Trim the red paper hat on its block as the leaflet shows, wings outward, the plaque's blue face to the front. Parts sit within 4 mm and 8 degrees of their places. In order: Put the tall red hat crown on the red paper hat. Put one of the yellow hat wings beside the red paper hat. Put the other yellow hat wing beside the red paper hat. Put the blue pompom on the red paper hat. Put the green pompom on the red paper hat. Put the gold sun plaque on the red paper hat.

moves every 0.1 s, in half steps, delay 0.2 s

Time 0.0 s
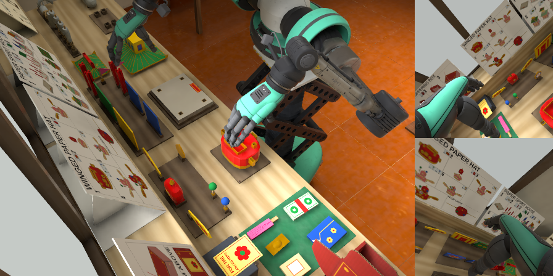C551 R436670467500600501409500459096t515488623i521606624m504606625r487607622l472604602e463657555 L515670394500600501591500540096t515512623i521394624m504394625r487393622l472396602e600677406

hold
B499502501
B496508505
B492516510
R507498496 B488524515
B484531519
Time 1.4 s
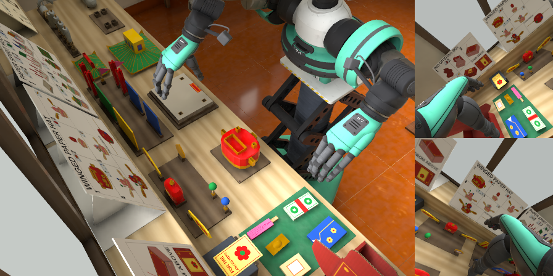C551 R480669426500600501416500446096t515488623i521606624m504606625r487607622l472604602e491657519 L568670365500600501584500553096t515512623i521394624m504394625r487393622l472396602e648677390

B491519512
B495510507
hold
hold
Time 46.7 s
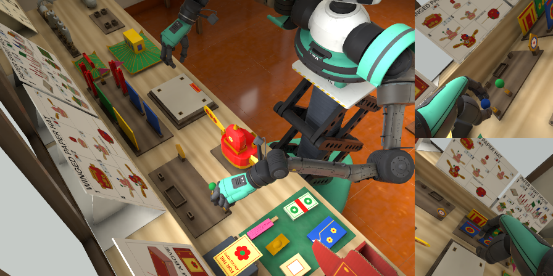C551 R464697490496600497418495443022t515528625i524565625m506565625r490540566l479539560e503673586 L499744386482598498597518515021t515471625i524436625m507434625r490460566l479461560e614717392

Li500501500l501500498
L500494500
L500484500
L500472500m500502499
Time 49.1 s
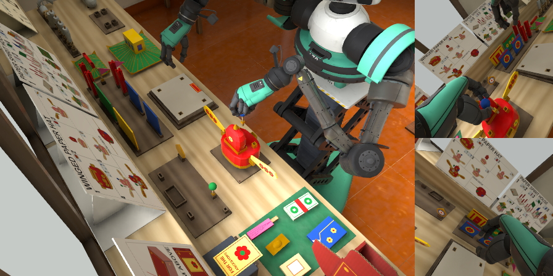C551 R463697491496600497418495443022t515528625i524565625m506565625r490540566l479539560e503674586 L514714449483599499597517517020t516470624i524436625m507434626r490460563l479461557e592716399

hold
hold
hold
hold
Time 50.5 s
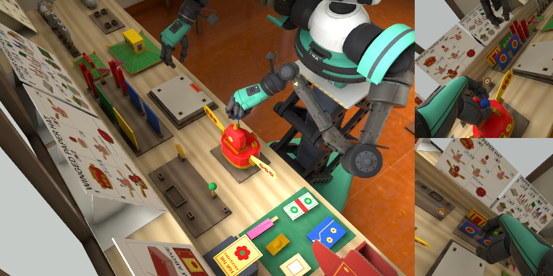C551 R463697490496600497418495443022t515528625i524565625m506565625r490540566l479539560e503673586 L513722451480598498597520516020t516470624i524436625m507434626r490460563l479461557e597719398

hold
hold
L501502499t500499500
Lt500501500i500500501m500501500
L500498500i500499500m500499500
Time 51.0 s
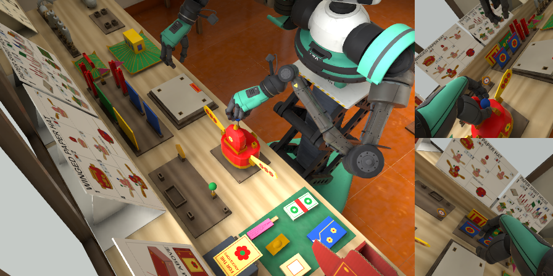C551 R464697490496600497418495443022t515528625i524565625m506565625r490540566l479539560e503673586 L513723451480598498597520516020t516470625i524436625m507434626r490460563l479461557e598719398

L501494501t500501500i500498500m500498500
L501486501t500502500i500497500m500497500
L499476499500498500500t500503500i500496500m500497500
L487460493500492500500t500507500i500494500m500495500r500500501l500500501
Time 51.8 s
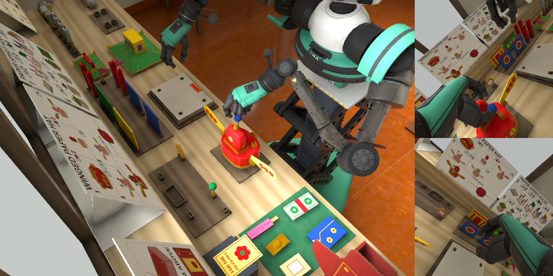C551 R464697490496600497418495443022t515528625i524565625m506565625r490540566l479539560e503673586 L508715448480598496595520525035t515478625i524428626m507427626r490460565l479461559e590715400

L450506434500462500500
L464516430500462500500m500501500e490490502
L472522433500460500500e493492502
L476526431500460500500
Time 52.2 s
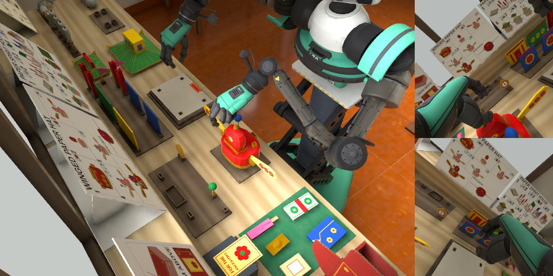C551 R463697490496600497418495443022t515528625i524565625m506565625r490540566l479539560e503673586 L498715437483598492587519546036t515479625i524428626m507427626r490460566l479461559e585713402

L479530431499462499500
L483532427499462499500
L485534423500462500500
L484538417500464500500
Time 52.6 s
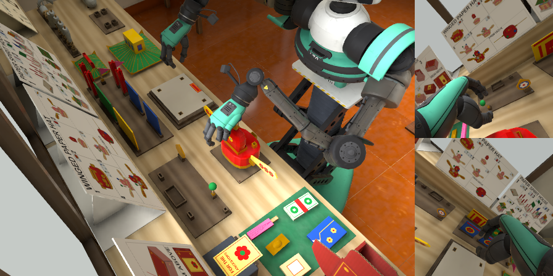C551 R464697490496600497418495443022t515528625i524565625m506565625r490540566l479539560e503673586 L493721421487598488569518570036t515479625i524428626m507428626r490460566l479461559e584712403

L483542416500468500500
L486540427500478500500
L491538442500488500500
L495530465
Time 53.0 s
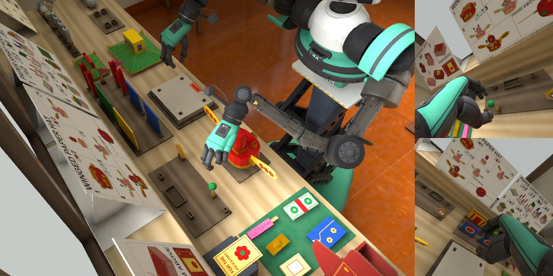C551 R464697490496600497418495443022t515528625i524565625m506565625r490540566l479539560e503673586 L490728406490599486553517583036t515479625i524428626m507428626r490460566l479461559e584713403

L498522484
L500512497e504498496
hold
hold
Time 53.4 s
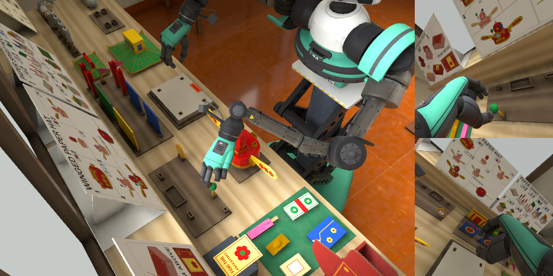C551 R464697490496600497418495443022t515528625i524565625m506565625r490540566l479539560e503673586 L489734400491599486551517584036t515479625i524428626m507428626r490460566l479461559e585714403

hold
hold
L500508500
L500520500
L500536500
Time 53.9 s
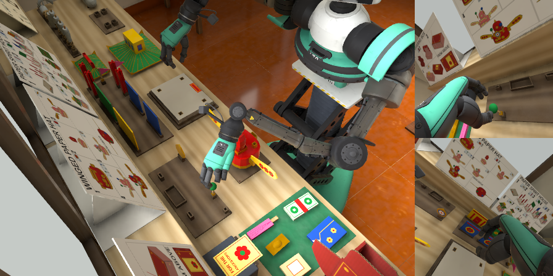C551 R464697490496600497418495443022t515528625i524565625m506565625r490540566l479539560e503673586 L489735400491599486551517584036t515479625i524428626m507428626r490460566l479461559e586714402

L500542500
L500538500
L500526500
L500512500
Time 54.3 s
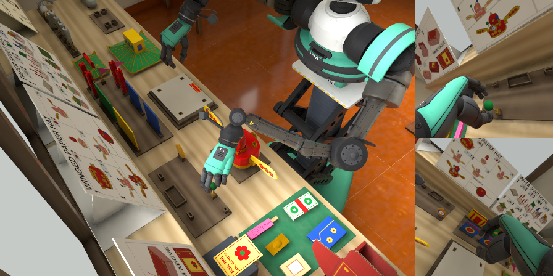C551 R464697490496600497418495443022t515528625i524565625m506565625r490540566l479539560e503673586 L489742400491599486551517584036t515479625i524428626m507428626r490460566l479461559e587716403

hold
hold
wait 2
Lt500494500i500506500m500506500
hold
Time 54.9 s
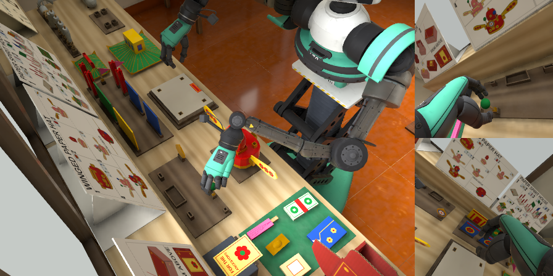C551 R464697490496600497418495443022t515528625i524565625m506565625r490540566l479539560e503673586 L489744400491599486551517584036t515479625i524428626m507428626r490460566l479461559e587717404

Lt500495500i500506500m500506500
Lt500495500i500506500m500506500
Lt500495500i500506500m500506500
Lt499500500i500506500m500501500
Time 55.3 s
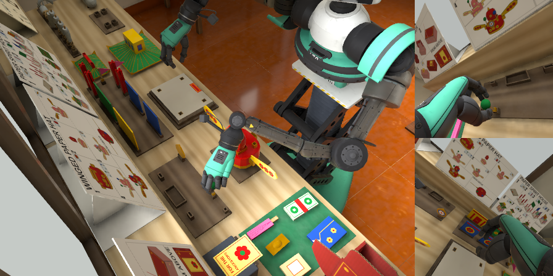C551 R464697490496600497418495443022t515528625i524565625m506565625r490540566l479539560e503673586 L489744400491599486551517584022t515473625i524435626m507435626r490460566l479461559e587717404

Li500507500m499500499
Lt500494498i499502499m499504498r500500499
Li499500499r500500498l500500498
Lt501494499i499500499
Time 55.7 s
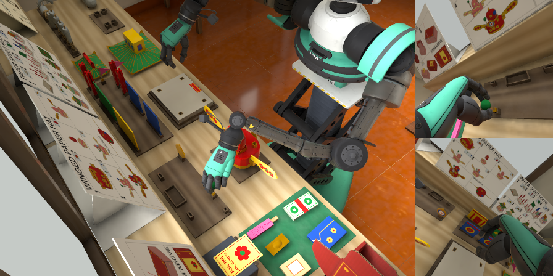C551 R464697490496600497418495443022t515528625i524565625m506565625r490540566l479539560e503673586 L489744400491599486551517584019t515472625i524440626m506437626r490460566l479461559e587717404

L500494500r500499498
L500484500
L500472500
L501460501
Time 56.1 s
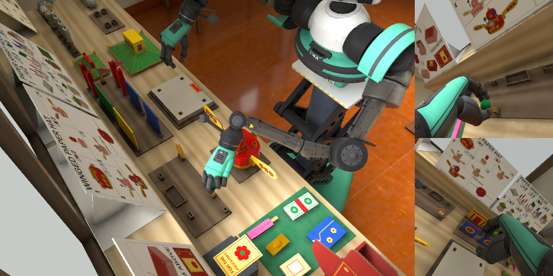C551 R464697490496600497418495443022t515528625i524565625m506565625r490540566l479539560e503673586 L489743400491599486551517584019t515472625i524439626m506436626r490459563l478461558e587717404

L510452507
L530444517
L553440528e516490480
L571438539
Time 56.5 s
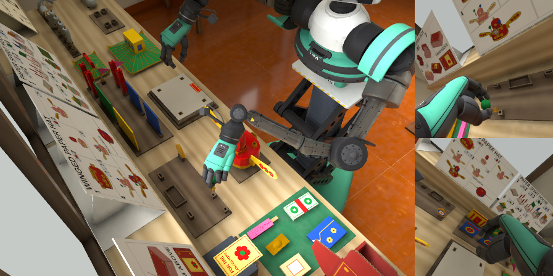C551 R463697490496600497418495443022t515528625i524565625m506565625r490540566l479539560e503673586 L493732402490599486551517584019t515472625i524439626m506437626r490459563l478461558e587715402

L581440543
L581444545e518496484
L574446547500500500500e517436450
L568452547e516370424
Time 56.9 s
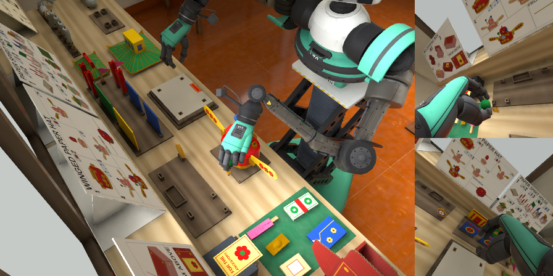C551 R464697490496600497418495443022t515528625i524565625m506565625r490540566l479539560e503673586 L508721411490598486551518584019t515472625i524439626m506437626r490459563l478461558e592714398

L567456543e516340427
L564466554501498499500e504350457
L556474572e485364484
L541490576e469394507
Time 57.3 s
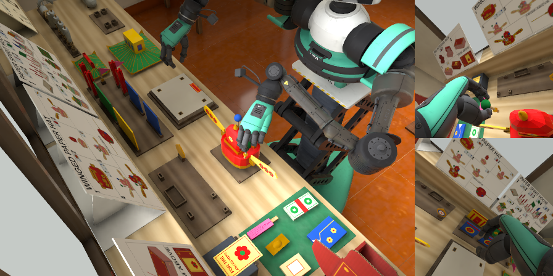C551 R464697490496600497418495443022t515528625i524565625m506565625r490540566l479539560e503673586 L521713421489598485551519584019t515472625i524439626m506437626r490459563l478461558e594688386

L519512570503498497500e457434523
L506524549e464462521
L501526523e481480512
L500518506e494492503
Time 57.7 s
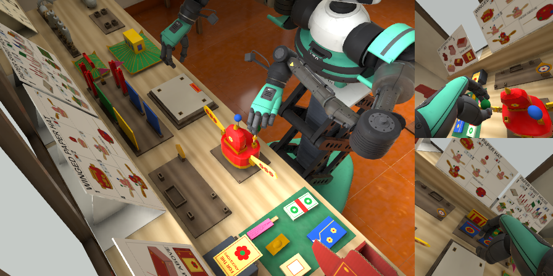C551 R463697491496600497418495443022t515528625i524565625m506565625r490540566l479539560e503673586 L525715433490598485550518585019t515472625i524439626m506437626r490459563l478461558e587672388

L500506500
hold
hold
hold
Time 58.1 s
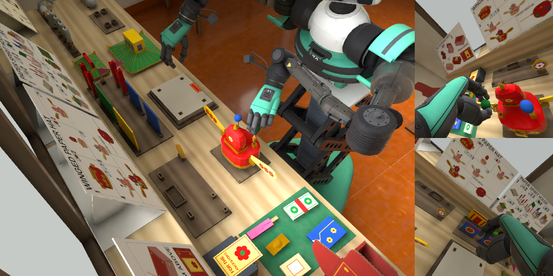C551 R464697490496600497418495443022t515528625i524565625m506565625r490540566l479539560e503674586 L525717433490598485550518585019t515472625i524439626m506437626r490459563l478461558e587671389

hold
L500500500
L499506501500500494500e494496503
L497512503500500489500e488486510
L497516503501500490500e490488507
L497516500e496488504
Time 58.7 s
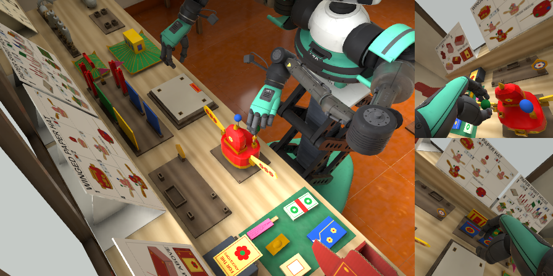C551 R464697490496600497418495443022t515528625i524565625m506565625r490540566l479539560e503673586 L525718434494599485551516585019t515472625i524439626m506437626r490459563l478461558e586670389

L500520500e499494501
L500518500e499490501
L500516500e499488501
L500510500e497486506
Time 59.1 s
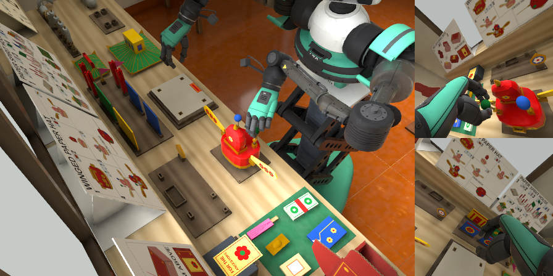C551 R464697490496600497418495443022t515528625i524565625m506565625r490540566l479539560e503673586 L524722434496599486551514585019t515472625i524439626m506437626r490459563l478461558e585668390

L500504500e499488504
hold
hold
hold
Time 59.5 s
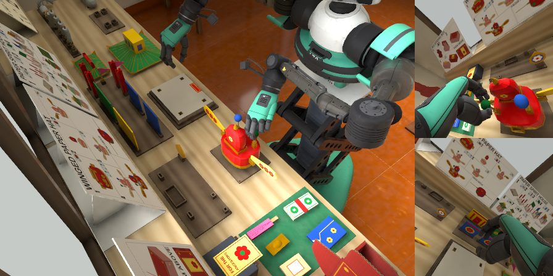C551 R463697490496600497418495443022t515528625i524565625m506565625r490540566l479539560e503673586 L524723434496599486551514585019t515472625i524439626m506437626r490459563l478461558e585666391

R500488500 L500500500t499496499m500503499r500500499l500500499
R500480497 Lt500499500i500501500m500501500r500500499e499486504
R502476477 Lt500501500i500499500m500499500r500500501l500500501
R500484453 L500494500t500501500i500498500m500499500r500500501l500500501e499476507
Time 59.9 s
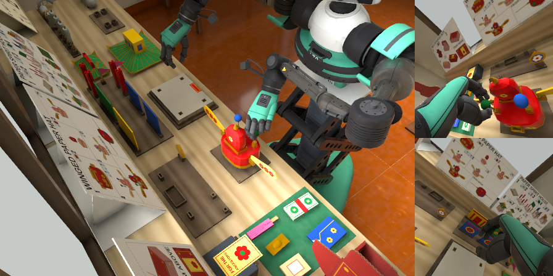C551 R463695490496600497418495443022t515528625i524565625m506565625r490540566l479539560e502673586 L524724434496599486551514585020t515472625i524439626m506436626r490459563l478461557e585666391

R499510425 L501486499t500502500i500498500m500498500e503476503
R498536408499500501500e461502428 L500476497t500502500i500497500m500497500e507462507
R500554401 L503460491501502499500t500505500i500493500m500495500e520450499
R498552402499500504500 L506440481501506499500t500505500i500491500m500493500r500500501l501500501e542432496
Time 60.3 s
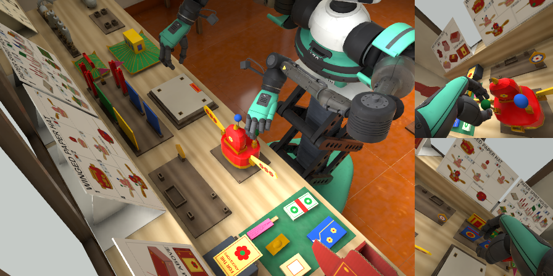C551 R463695480496600497418495443022t515528625i524565625m506565625r490540566l479539560e495673574 L525722434496599486551514585024t515474625i524437626m506434626r490459563l478461558e585660391

R501560405 L517430458501512499500r500500502e574446479
R501564405497502503500 L526430437504516498500m500498499e602474464
R501564405 L527432418504518498500r500501501l500500501e622496455
R500568409497500503500 L531442411506520497500e629514459
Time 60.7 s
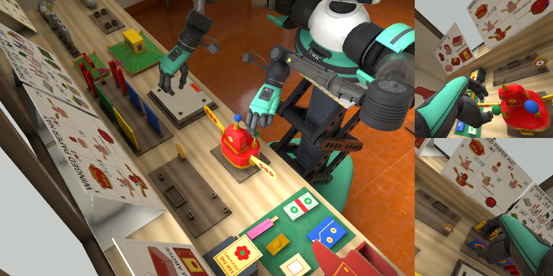C551 R463708458494600497418494443022t515528625i524565625m506565625r490540566l479539560e490676558 L527709426496599487557513581037t515479625i524427626m506428626r490459565l479461559e599650388

R500576421 L532450407504524498500e626536467
R499580434 L534456403504524498500e625542477
R500574450 L535464401504524498500
R499562466 L535468401506522497500
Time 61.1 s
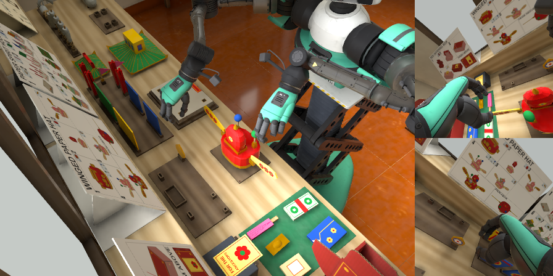C551 R463721443494600497418493443022t515528625i524565625m506565625r490540566l479539560e489681544 L532699410495600491567510573037t515479625i524427626m506428625r490460566l479461559e624656381

R499546483 L535472401504522496500
R498530493 L535474398503520497500
R499514499 L535482401503518500500r500500501
L532490407503514500500
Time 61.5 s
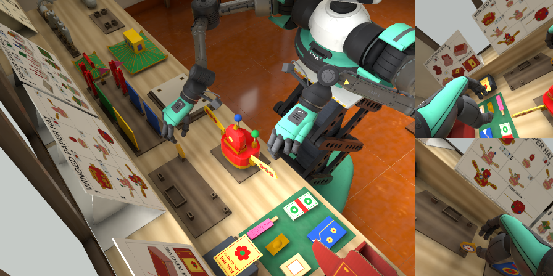C551 R463732437493600496418492443022t515528625i524565625m506565625r490540566l479539560e489685539 L539693390496600496578505562037t515479625i524427626m506428625r490460566l479461559e642663382

L525510430
L514528456
L506532481
L503524494
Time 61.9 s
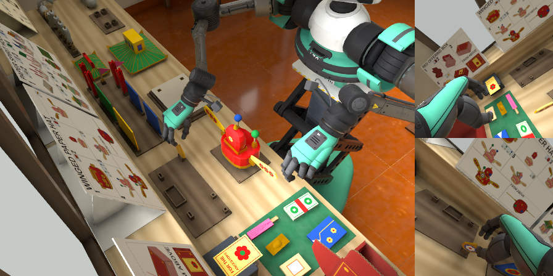C551 R463733437493600496418492443022t515528625i524565625m506565625r490540566l479539560e489685539 L544693374496600498583504556037t515479625i524427626m506428625r491460566l479461559e650668383

L500512500
hold
hold
hold
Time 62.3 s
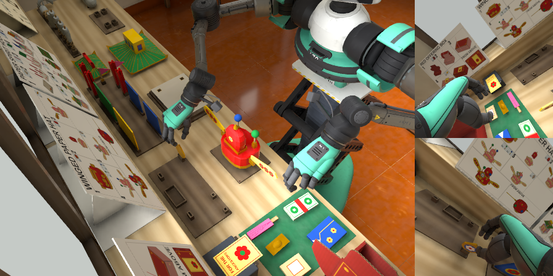C551 R463733437493600496418492443022t515528625i524565625m506565625r490540566l479539560e489685539 L545697372496600497583505556037t515479625i524427626m506428625r491460566l479461559e651669384

R501512501
R500526503499502501500
R500546503
R500556500
R500552500
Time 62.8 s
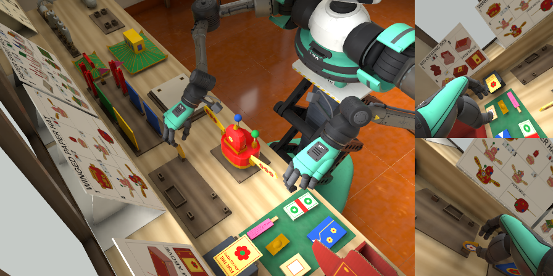C551 R463737437492600496418491443022t515528625i524565625m506565625r490540566l479539560e489687539 L545697372496600497583505556037t515479625i524427626m506428625r491460566l479461559e651669384

R500534500
R500514500
R503504500
hold
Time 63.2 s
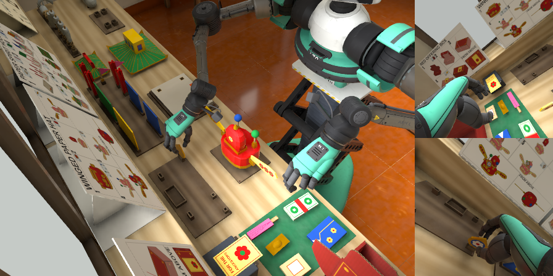C551 R463746437492600496418491444022t515528625i524565625m506565625r490540566l479539560e490690539 L545697372496600497583505556037t515479625i524427626m506428625r491460566l479461559e651669384

hold
hold
Rt500506500i500495500m500496500
hold
Rt500506500i500495500m500496500
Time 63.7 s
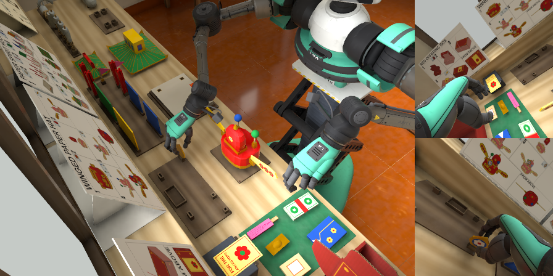C551 R463746437492600495418491444020t515529625i524564625m506564625r490540566l479539560e490690539 L545697372496600497583505556037t515479625i524427626m506428625r491460566l479461559e651669384

Rt500505500i500494500m500496500
Rt500505500i500495500m500496500
Rt500505500i500494500m500496500
Rt500505500i500494500m500496500
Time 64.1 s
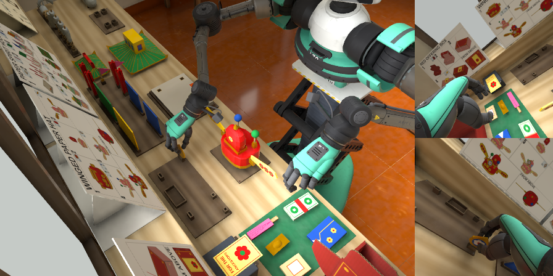C551 R463746437492600495418491444006t515536625i524557626m506559625r490540566l479539560e490690539 L545697372496600497583505556037t515479625i524427626m506428625r491460566l479461559e651669384

Rt500505500i500496500m500496501
Rt500500499i499499499m500495500
Rt500504499i499496499m500499500
Rt501510497i498493498m500498498r500500499l500500499
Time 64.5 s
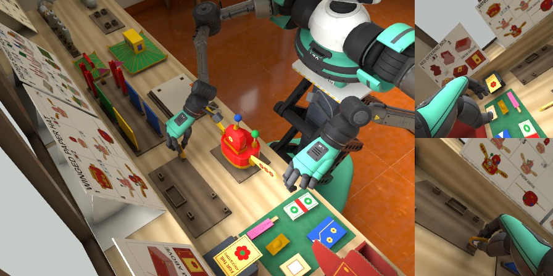C551 R463746437492600495418491444001t515538625i525555626m506555626r490540566l479539560e490690539 L545697372496600497583505556037t515479625i524427626m506428625r491460566l479461559e651669384

Rt501515495i498491497m500496497r500500497l501500497
Rt502517494i497490496m499494496
Rr500500497l501501497
Rr500500497l501501497
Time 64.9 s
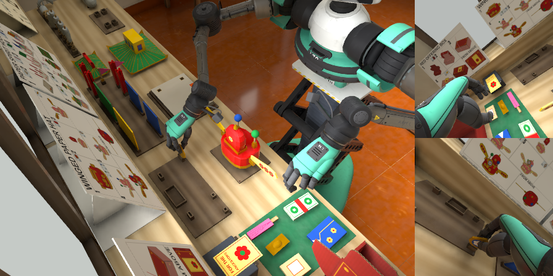C551 R463746437492600495418491444000t515540625i524554626m506555625r490540563l479539557e490690539 L545697372496600497583505556037t515479625i524427626m506428625r491460566l479461559e651669384

Rm500494497
Rr500500497l500500498
hold
R500494500t502516494r500501497l500500498
R500484500
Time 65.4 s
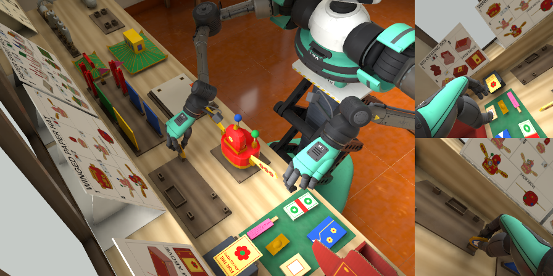C551 R463746437492600495418491444000t515540625i524554626m506555625r490540560l479540554e490690539 L545697372496600497583505556037t515479625i524427626m506428625r491460566l479461559e651669384

R500470500
R500460500r500501499l500501499
R507454507
R520448513
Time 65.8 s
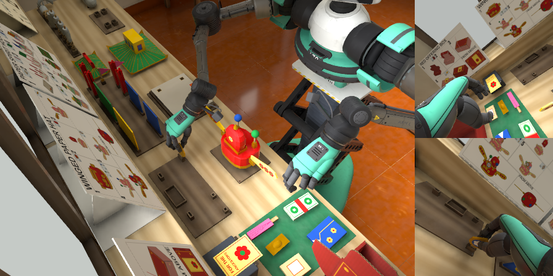C551 R463741437492600495418491444000t514540625i524554626m506555625r490541557l479540552e490688539 L545697372496600497583505556037t515479625i524427626m506428625r491460566l479461559e651669384

R542442525r499501499l500501499
R566440537
R584442548501498501500
R592444551
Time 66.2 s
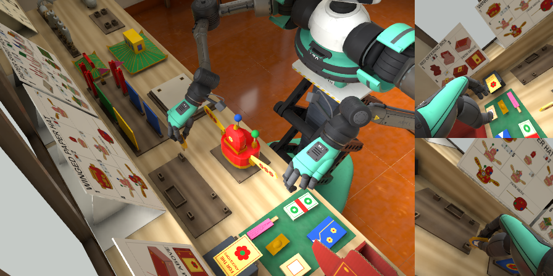C551 R468731440492600495418491444000t514540625i524554626m506555625r490542556l478541551e489684544 L545697372496600497583505556037t515479625i524427626m506428625r491460566l479461559e651669384

R594446552
R594448552
R595452548
R600454542
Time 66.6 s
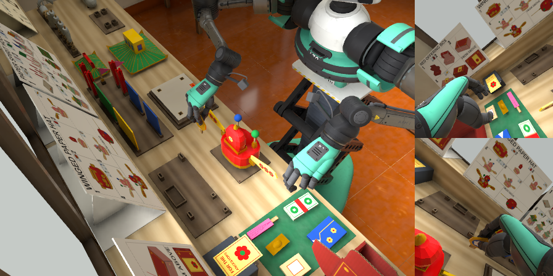C551 R486720450491599495419490443000t514540625i524554626m506555625r490542556l478542551e489680551 L545697372496600498583505556037t515479625i524427626m506428625r491460566l479461559e651669384

R607466529
R612482509501498499500
R604508482
R586534455 L500500500
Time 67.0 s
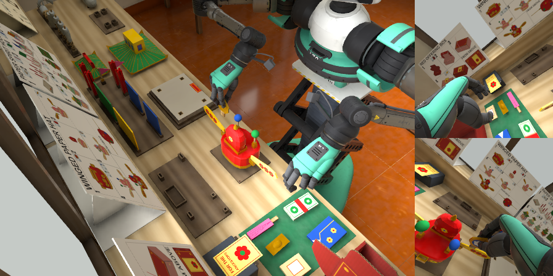C551 R506712458491599495418490443000t514540625i524554626m506555625r490542556l478542551e488677547 L545697372496600497583505556037t515479625i524427626m506428625r491460566l479461559e651669384

R567550443e509496399
R549554447e513492419
R530544465
R516532482
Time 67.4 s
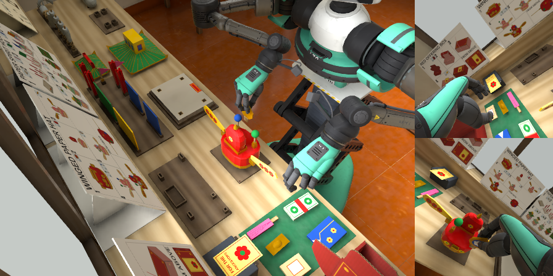C551 R524720448491600496419490442000t514540625i524554626m506555625r490542556l478542551e490677528 L545697372496600497583505556037t515479625i524427626m506428625r491460566l479461559e651669384

R507520496
hold
hold
hold
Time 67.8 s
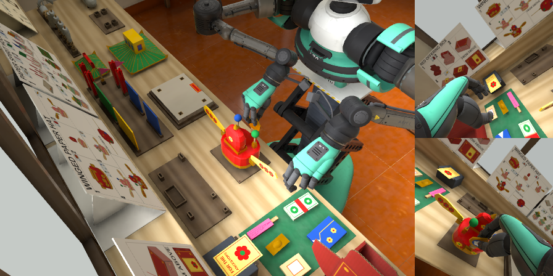C551 R526725446492600496419491442000t514540625i524554626m506555625r490542556l478542551e491679524 L545697373496600497583505556037t515479625i524427626m506428625r491460566l479461559e651669384

hold
hold
R499504501500504497500
R496508502501508493500
R496516502
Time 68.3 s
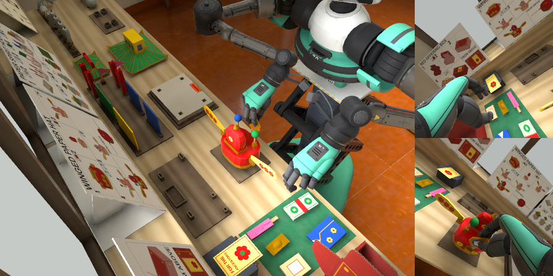C551 R526725446492600495418491443000t514540625i524554626m506555625r490542556l478542551e491679525 L545697372496600497583505556037t515479625i524427626m506428625r491460566l479461559e651669384

R499520501500502497500
R501524501
R501522501i499491497m499493497r500501500
R500518500
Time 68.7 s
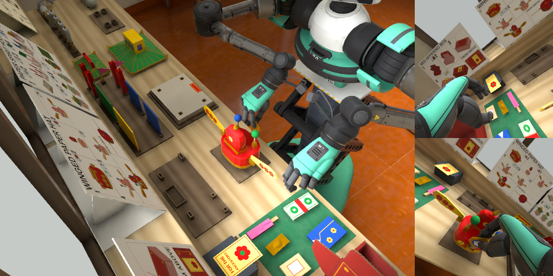C551 R526730446495600496417493445000t514540625i524553626m506555625r490542556l478542551e491681525 L545697372496600497583505556037t515479625i524427626m506428625r491460566l479461559e651669384

R500514500
R500508500
hold
hold
